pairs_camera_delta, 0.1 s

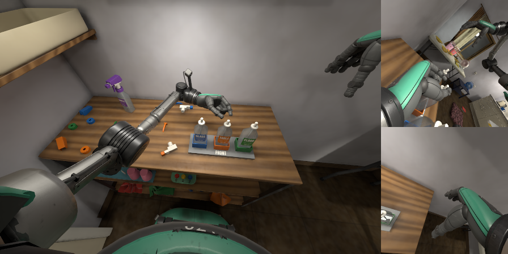R 398 -127 338, 2 62 78, 28 -75 59, 96, tips 15 -12 123, 21 106 124, 4 106 125, -13 107 122, -28 104 102. L 131 -48 479, 39 75 -53, -92 28 -27, 12, tips 16 -28 125, 15 -66 126, 6 -43 74, -10 -40 66, -21 -39 60. Base. Camera 545, -1 -62 -78

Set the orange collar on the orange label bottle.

R: position x=+0 y=+0 z=+0 thumb thumb_x=+0 thumb_y=+0 thumb_z=+0 | L: position x=-5 y=-13 z=-1 grip=+1 thumb thumb_x=+0 thumb_y=+0 thumb_z=+0 index index_x=+0 index_y=+0 index_z=+0 middle middle_x=+0 middle_y=+0 middle_z=+0 little little_x=+0 little_y=+0 little_z=+0 | base forward=+0 left=+0 turn_left=+0.0
